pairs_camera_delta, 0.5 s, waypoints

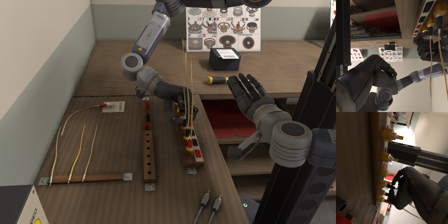R 53 33 734, 28 88 -39, 94 -16 31, 5, tips 16 32 107, 19 59 108, 7 45 63, -10 42 56, -22 41 51. L 168 -78 658, -44 -82 37, -37 -21 -91, 0, tips 15 -41 123, 22 -51 126, 4 -50 125, -12 -51 122, -27 -53 109. Base. Camera 493, 3 -83 -56

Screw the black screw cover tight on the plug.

R: position x=+7 y=-2 z=+1 rotation rx=+2.1 ry=-37.7 rz=-25.2 grip=+2 thumb thumb_x=+2 thumb_y=-1 thumb_z=-1 index index_x=-1 index_y=+4 index_z=+0 middle middle_x=+0 middle_y=-1 middle_z=+11 ring ring_x=+0 ring_y=-1 ring_z=+6 little little_x=+1 little_y=-1 little_z=+7 | L: position x=+1 y=+1 z=-2 rotation rx=+0.1 ry=+0.0 rz=+0.0 thumb thumb_x=+0 thumb_y=-2 thumb_z=-1 index index_x=-1 index_y=+3 index_z=-1 middle middle_x=+0 middle_y=+1 middle_z=+0 ring ring_x=+0 ring_y=+0 ring_z=+0 little little_x=+0 little_y=+0 little_z=+0 | base forward=+0 left=+0 turn_left=+0.0
